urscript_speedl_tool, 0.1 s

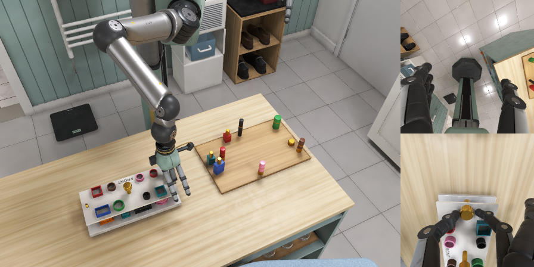R -105 1034 726, 0 100 0, 49 0 -87, 28, tips 0 -23 146, 23 101 130, 0 23 149, -23 104 128. L 369 807 1425, 0 100 0, -10 0 -100, 126, tips 0 76 145, 23 -74 147, 0 -74 147, -23 -74 147. Base. Camera 1122, 0 75 66, 100 0 0

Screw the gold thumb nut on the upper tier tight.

speedl(in_tool([-0.006, 0.001, 0.001, -0.02, 0.02, -1.91]), a=5) # right
rq_move(184) # right
set_thumb([0.000, 0.000, 0.000]) # right
set_index([0.000, 0.011, -0.001]) # right
set_middle([0.000, -0.009, -0.011]) # right
set_ring([0.000, -0.011, 0.011]) # right
speedl(in_tool([0.000, 0.000, 0.000, 0.00, 0.00, 0.00]), a=5) # left
rq_move(0) # left
set_thumb([0.000, 0.000, 0.000]) # left
set_index([0.000, 0.000, 0.000]) # left
set_middle([0.000, 0.000, 0.000]) # left
set_ring([0.000, 0.000, 0.000]) # left
set_base([0.000, 0.000, 0.00])
